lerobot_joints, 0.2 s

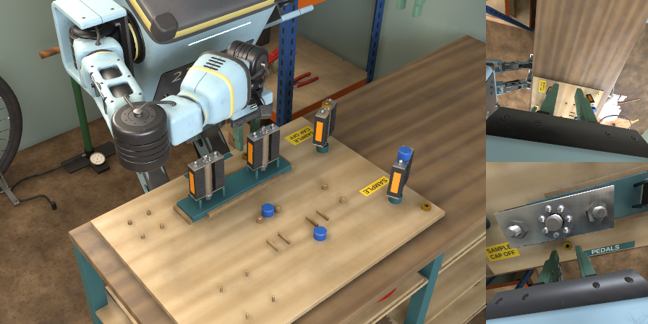R joints 118 19 -89 130 89 -91 110, 310 -35 902, 0 0 -100, 2 -100 0, 33. L joints 154 53 -87 99 118 -115 -36, 437 299 1176, 0 0 -100, 100 1 0, 32. Torso joints 380. Base. Camera 1187 -723 1762, -61 47 -64, 61 79 0
{"right_j1.pos": 117.7, "right_j2.pos": 19.1, "right_j3.pos": -88.9, "right_j4.pos": 130.4, "right_j5.pos": 89.4, "right_j6.pos": -91.3, "right_j7.pos": 110.3, "right_grip.pos": 30, "left_j1.pos": 153.8, "left_j2.pos": 53.1, "left_j3.pos": -87.5, "left_j4.pos": 99.1, "left_j5.pos": 117.7, "left_j6.pos": -115.5, "left_j7.pos": -36.2, "left_grip.pos": 29, "t1.pos": 379.5, "forward.pos": 0.0, "left.pos": 0.0, "turn_left.pos": 0.0}

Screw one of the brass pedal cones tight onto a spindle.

{"right_j1.pos": 116.4, "right_j2.pos": 19.4, "right_j3.pos": -90.4, "right_j4.pos": 130.5, "right_j5.pos": 87.2, "right_j6.pos": -90.6, "right_j7.pos": 110.2, "right_grip.pos": 30, "left_j1.pos": 153.8, "left_j2.pos": 53.1, "left_j3.pos": -87.5, "left_j4.pos": 99.1, "left_j5.pos": 117.7, "left_j6.pos": -115.4, "left_j7.pos": -36.2, "left_grip.pos": 29, "t1.pos": 379.5, "forward.pos": 0.0, "left.pos": -0.1, "turn_left.pos": 0.0}
